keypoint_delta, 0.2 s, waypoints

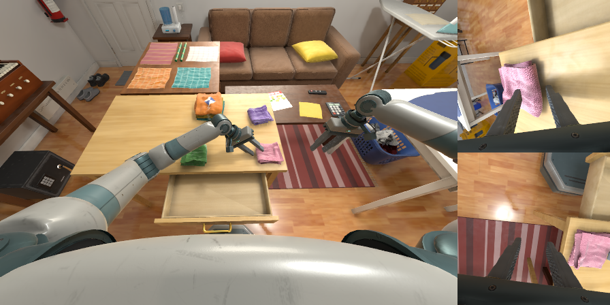R 413 581 392, -18 98 -1, -98 -18 0, 51. L 141 651 424, 66 75 0, -75 66 0, 49. Base. Head 0 57. Camera 1444, 0 84 54, 100 0 0

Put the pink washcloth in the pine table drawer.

R500500500500500500500500500 L510502500504497500495505500 B500500500 E500499
